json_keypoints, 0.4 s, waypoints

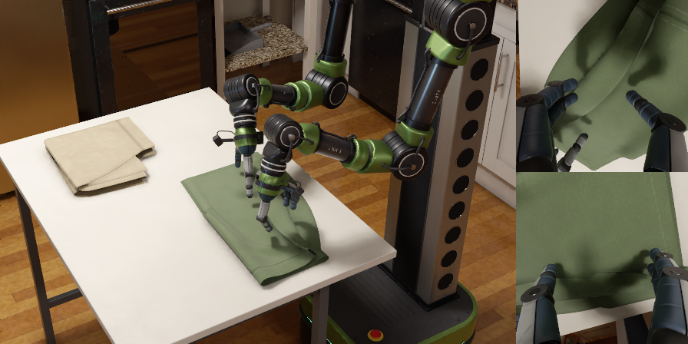R 487 -63 43, 3 2 -100, -37 -93 -3, 126, tips 0 -75 146, 12 74 147, -12 74 146. L 503 134 51, -24 -9 -97, 90 35 -26, 70, tips 0 44 146, 12 -43 146, -12 -43 147. Base. Camera 1370 1534 1287, -41 -72 -56, -87 50 0
{"right": {"points": [484.1, -65.2, 162.9, 514.4, 4.8, 44.9, 460.5, -130.9, 41.0], "thumb": [0.0, -75.2, 145.7], "index": [11.5, 74.0, 146.7], "middle": [-11.5, 74.2, 146.4]}, "left": {"points": [531.7, 145.3, 167.4, 543.2, 149.6, 39.9, 462.5, 118.5, 63.0], "thumb": [0.0, 44.0, 145.5], "index": [11.5, -42.5, 146.4], "middle": [-11.5, -42.8, 146.7]}, "base": [0.0, 0.0, 0.000]}

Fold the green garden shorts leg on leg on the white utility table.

{"right": {"points": [486.6, -63.1, 156.2, 513.6, 5.5, 36.6, 460.8, -130.7, 35.8], "index": [11.5, 74.3, 146.1], "middle": [-11.5, 73.4, 146.4]}, "left": {"points": [532.1, 143.4, 163.0, 543.8, 147.8, 35.5, 462.9, 116.6, 58.6], "thumb": [0.0, 43.7, 145.5], "index": [11.5, -42.8, 146.4], "middle": [-11.5, -43.1, 146.7]}, "base": [0.7, 0.1, 0.000]}
